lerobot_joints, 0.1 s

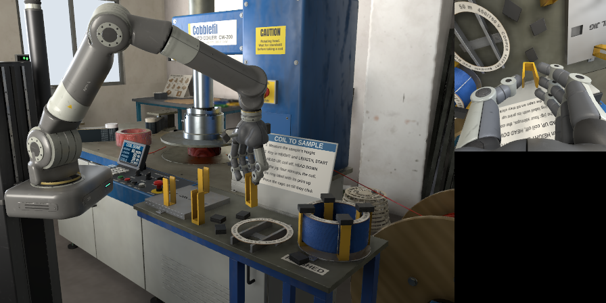R joints 22 32 44 95 -35 71 -123, 611 134 144, -1 14 -99, -61 79 12, 29, tips 0 -27 176, 30 22 178, 0 25 179, -30 22 178. Torso joints 664. Base. Camera 712 -1057 496, -14 96 -23, 99 14 -1
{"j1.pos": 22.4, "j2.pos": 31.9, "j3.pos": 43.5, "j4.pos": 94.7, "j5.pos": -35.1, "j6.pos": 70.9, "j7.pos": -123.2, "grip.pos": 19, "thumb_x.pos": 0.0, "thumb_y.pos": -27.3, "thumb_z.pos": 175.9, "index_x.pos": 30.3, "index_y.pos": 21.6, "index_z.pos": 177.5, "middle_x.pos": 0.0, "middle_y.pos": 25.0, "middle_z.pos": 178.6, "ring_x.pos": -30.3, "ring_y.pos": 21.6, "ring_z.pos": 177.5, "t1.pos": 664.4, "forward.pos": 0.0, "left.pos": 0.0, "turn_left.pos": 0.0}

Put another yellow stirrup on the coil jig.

{"j1.pos": 28.3, "j2.pos": 26.6, "j3.pos": 48.6, "j4.pos": 104.3, "j5.pos": -29.1, "j6.pos": 65.2, "j7.pos": -127.2, "grip.pos": 9, "thumb_x.pos": 0.0, "thumb_y.pos": -22.9, "thumb_z.pos": 174.7, "index_x.pos": 30.3, "index_y.pos": 21.2, "index_z.pos": 177.4, "middle_x.pos": 0.0, "middle_y.pos": 18.1, "middle_z.pos": 176.8, "ring_x.pos": -30.3, "ring_y.pos": 21.2, "ring_z.pos": 177.4, "t1.pos": 664.4, "forward.pos": 0.0, "left.pos": 0.0, "turn_left.pos": 0.0}
